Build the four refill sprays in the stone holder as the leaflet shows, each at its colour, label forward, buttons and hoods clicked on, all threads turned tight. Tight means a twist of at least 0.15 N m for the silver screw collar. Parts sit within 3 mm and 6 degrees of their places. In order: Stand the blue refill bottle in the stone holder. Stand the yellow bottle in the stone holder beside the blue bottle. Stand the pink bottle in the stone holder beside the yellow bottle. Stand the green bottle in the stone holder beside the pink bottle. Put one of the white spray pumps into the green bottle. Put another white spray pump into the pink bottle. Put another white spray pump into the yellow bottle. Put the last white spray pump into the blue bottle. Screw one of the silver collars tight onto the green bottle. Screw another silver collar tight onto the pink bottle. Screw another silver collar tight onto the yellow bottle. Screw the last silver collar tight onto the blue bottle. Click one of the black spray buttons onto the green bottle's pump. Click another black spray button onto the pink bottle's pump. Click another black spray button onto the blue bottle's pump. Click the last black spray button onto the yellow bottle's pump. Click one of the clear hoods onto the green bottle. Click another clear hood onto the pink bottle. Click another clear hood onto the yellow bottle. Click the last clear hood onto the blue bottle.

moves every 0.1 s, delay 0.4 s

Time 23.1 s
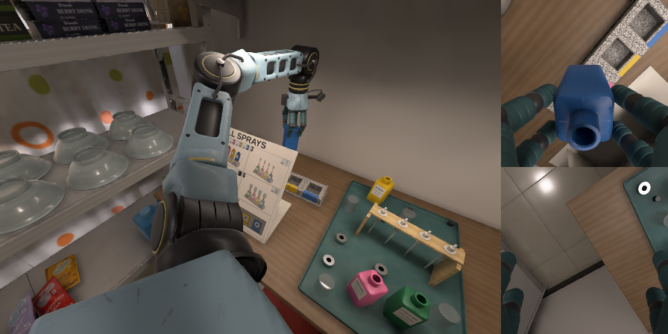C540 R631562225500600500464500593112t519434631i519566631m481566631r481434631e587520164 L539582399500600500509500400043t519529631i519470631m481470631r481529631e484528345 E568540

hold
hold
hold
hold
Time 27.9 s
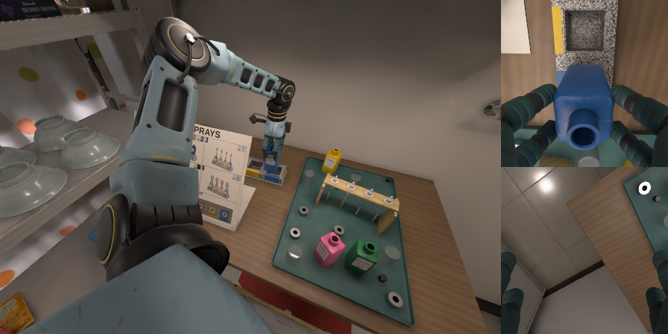C543 R628561256500600500443500582112t519434631i519566631m481566631r481434631e599519186 L522606384499600499537501593043t519529631i519470631m481470631r481529631e469520338 E555543

L499499499
hold
hold
hold
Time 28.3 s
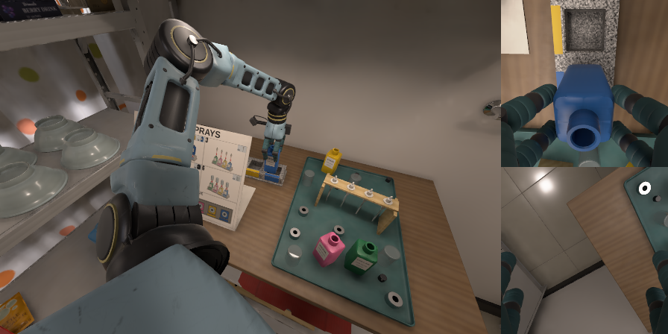C543 R628561257500600500443500582112t519434631i519566631m481566631r481434631e599519187 L523608384499600500537501593042t519529631i519470631m481471631r481529631e470521338 E555543

hold
hold
hold
L499500499
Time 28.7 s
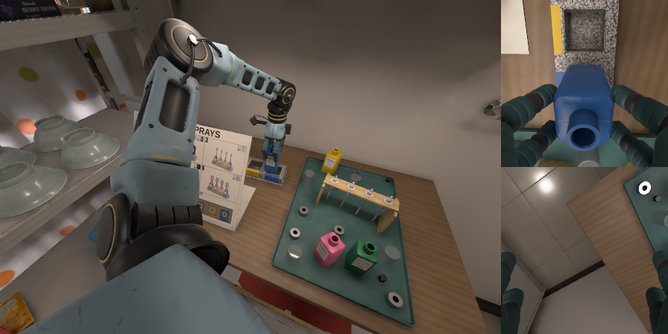C543 R628561256500600500443500582112t519434631i519566631m481566631r481434631e599519186 L523607384499600499537501593042t519529631i519470631m481471631r481529631e470520338 E555543

L499501499
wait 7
L499502499
hold
L499501499
hold
hold
hold
hold
hold
L499497499
L500496499
L503495498
L506496496500499499500
L508497495
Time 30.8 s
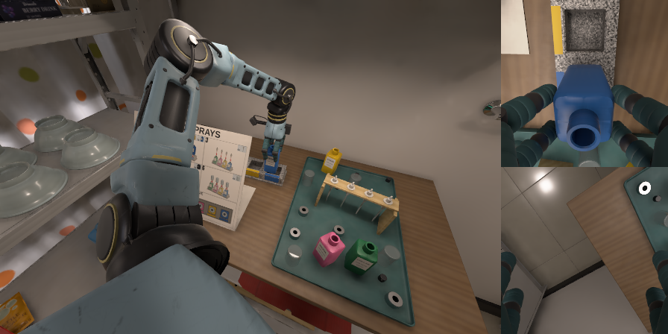C543 R628561257500600500443500582112t519434631i519566631m481566631r481434631e599519187 L522607384499600499537501593042t519529631i519470631m481471631r481529631e470520338 E555543

L508498495
hold
L502499498
hold
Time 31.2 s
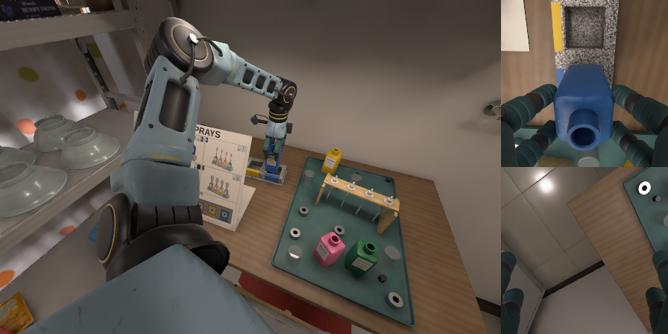C543 R628561256500600500443500582112t519434631i519566631m481566631r481434631e599519186 L524606383499600499536501593042t519529631i519470631m481471631r481529631e471520338 E555543

L500499498
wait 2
L500500499
L500502499
L500504498500501500500
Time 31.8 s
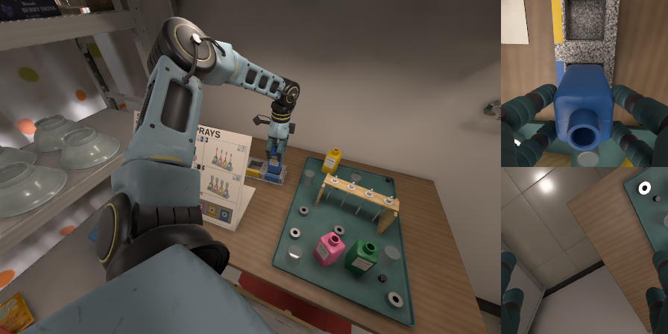C543 R628561256500600500443500582112t519434631i519566631m481566631r481434631e599519186 L526606382500600499536501593042t519529631i519470631m481471631r481529631e472520338 E555543

L500505498
L500505498
L500505499
L499505499
L499505499
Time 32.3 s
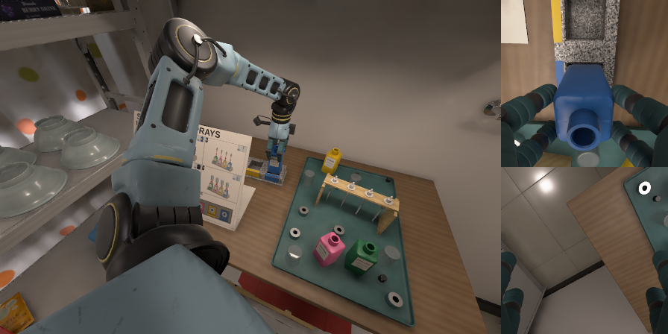C543 R628561256500600500443500582112t519434631i519566631m481566631r481434631e599519186 L526607382499600499536501593042t519529631i519470631m481471631r481529631e472520338 E555543

L499505499
L500505498
L500506498
L500506498
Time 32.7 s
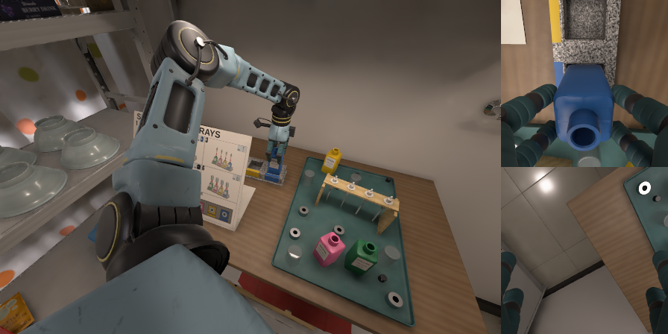C543 R628561256500600500443500582112t519434631i519566631m481566631r481434631e599519186 L526609382499600499537501593042t519529631i519470631m481471631r481529631e473521338 E555543

L499506499
L499505499
L499505499
L500505499
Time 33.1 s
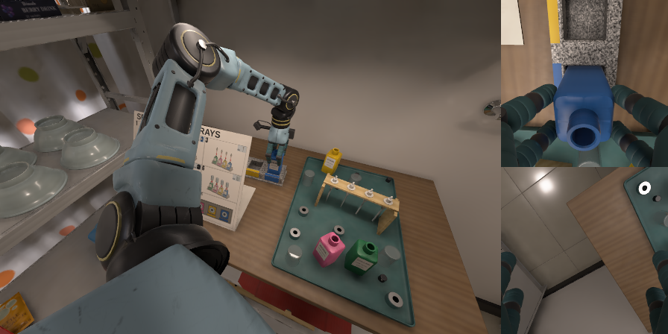C543 R628561256500600500443500582112t519434631i519566631m481566631r481434631e599519186 L526612382499600499537501593042t519529631i519470631m481471631r481529631e474522339 E555543

L500505499
L500505499
L499499499
L500499499
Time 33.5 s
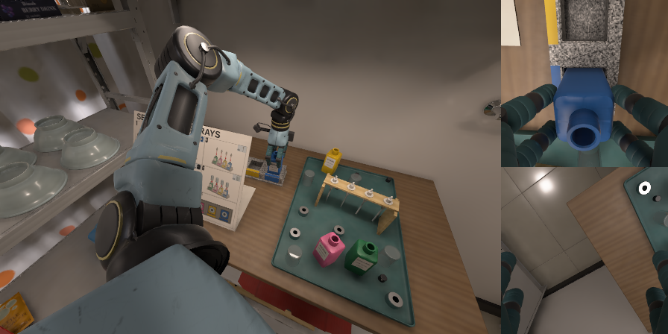C543 R628561256500600500443500582112t519434631i519566631m481566631r481434631e599519186 L526614382499600499537501593042t519529631i519470631m481471631r481529631e474523339 E555543

L500499499
hold
hold
hold
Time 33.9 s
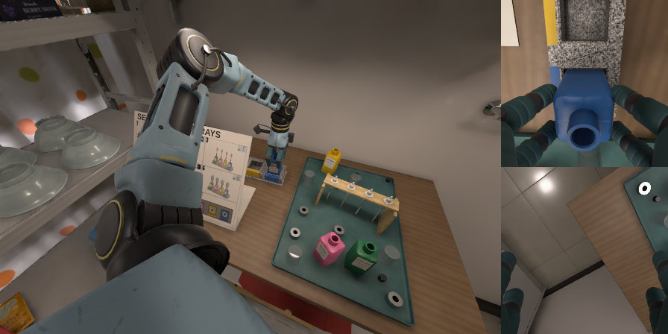C543 R628561257500600500443500582112t519434631i519566631m481566631r481434631e599519187 L526615383500600499537501593042t519529631i519470631m481471631r481529631e475523340 E555543

Lt500492499i500515497m500515497r500486497
Lt500497500i500506499m500506499r500494499
Lt500501500i500499500m500499500r500501500
Lt500503500i500497500m500497500r500503500
Lt500504500i500495500m500495500r500505500
Lt500506500i500494500m500494500r500506500
Li500496500
Lm500497500r500503500
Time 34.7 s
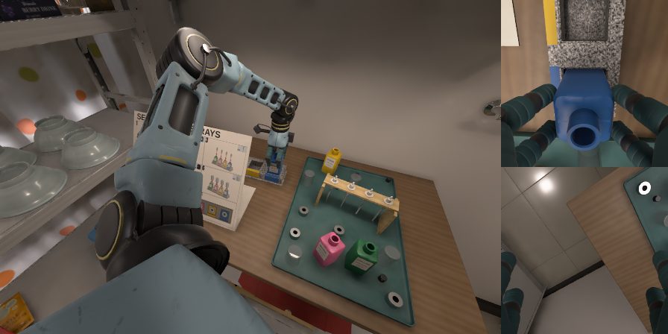C543 R628561256500600500443500582112t519434631i519566631m481566631r481434631e599519186 L526615382499600499537501593045t519530631i519469631m481469631r481531631e474523339 E555543

hold
L499492499
L499483499
L499470498
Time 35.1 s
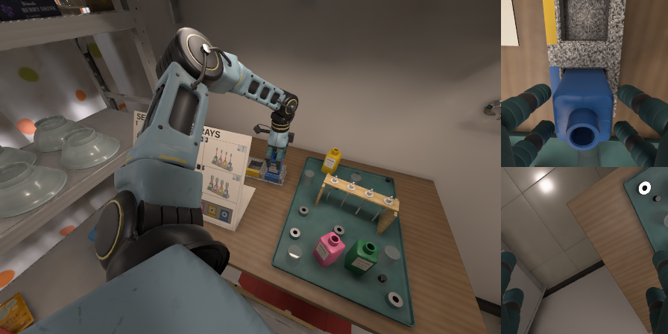C543 R628561256500600500443500582112t519434631i519566631m481566631r481434631e599519186 L526615382499600499537501593056t519536631i519464631m481464631r481536631e474523339 E555543

L499461498
L500461498
L500468499
L500480499
L499490499
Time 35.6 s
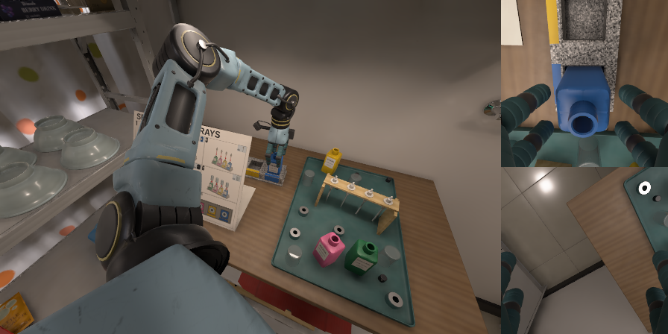C543 R628561256500600500443500582112t519434631i519566631m481566631r481434631e599519186 L526610382500600499537501593057t519536631i519464631m481463631r481536631e473521338 E555543

hold
hold
hold
hold
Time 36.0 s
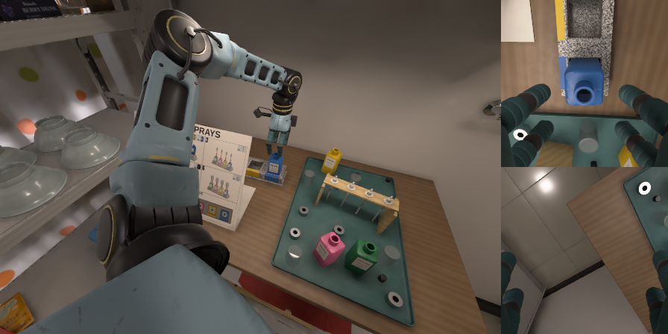C543 R628561256500600500443500582112t519434631i519566631m481566631r481434631e599519186 L526599383500600499537501593057t519536631i519464631m481463631r481537631e471517336 E555543

B500500492
B501499477
B502497459
B502496447
B502496441
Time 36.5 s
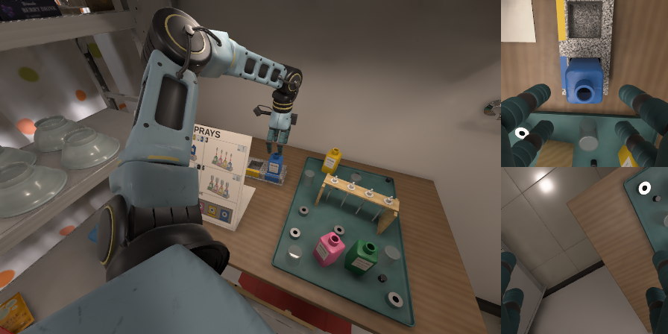C543 R628561256500600500443500582112t519434631i519566631m481566631r481434631e599519186 L526598382500600499537501593057t519536631i519464631m481463631r481537631e471517336 E555543

B502496442
B501497450
B501498465
B500499483
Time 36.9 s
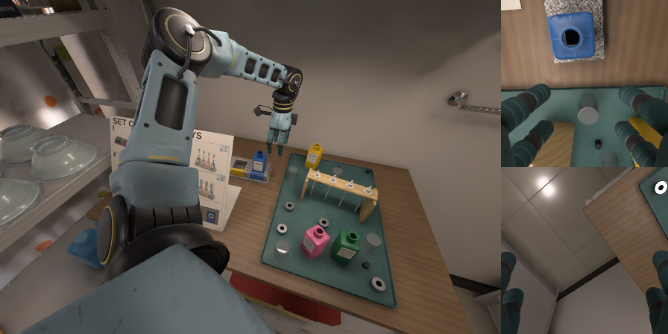C543 R628561256500600500443500582112t519434631i519566631m481566631r481434631e599519186 L526598382500600499537501593057t519536631i519464631m481463631r481537631e471517335 E555543

L499500500
hold
hold
hold
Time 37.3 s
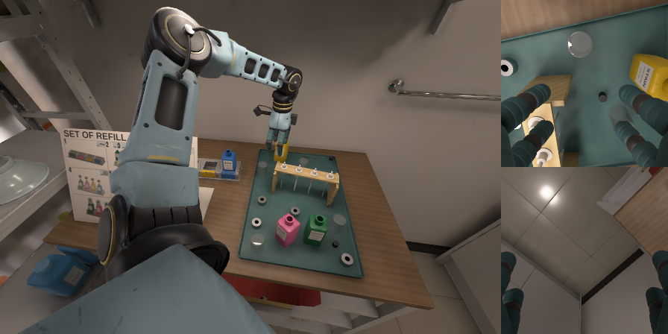C543 R627561256500600500443500582112t519434631i519566631m481566631r481434631e599519186 L526598383499600499537501593057t519536631i519464631m481463631r481537631e471517336 E555543

hold
L500494501501496500500
L500491504501491500500
L502492511502480499500
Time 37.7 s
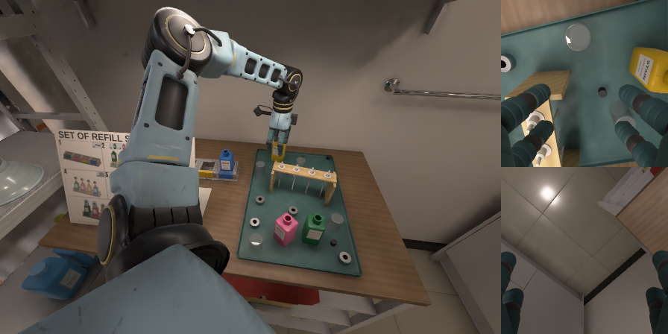C543 R628560256500600500443500582112t519434631i519566631m481566631r481434631e599519186 L526598382500600499537501593057t519536631i519464631m481463631r481537631e471517336 E555543

L503497517503470498500e509507504
L504502522503462497500e511511506
L504505525503457497500
L505507527504455496500
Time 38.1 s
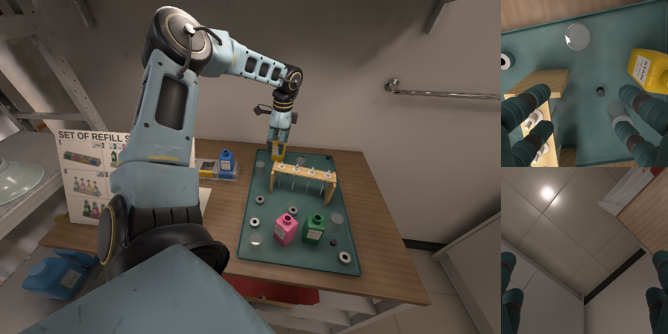C543 R628561256500600500443500582112t519434631i519566631m481566631r481434631e599519186 L526597383500600499533501594057t519536631i519464631m481463631r481537631e471517336 E555543

L505508527504454496500e517515506
L505508527504454495500e516517507
L505509526503454494500
L505508525503457494500
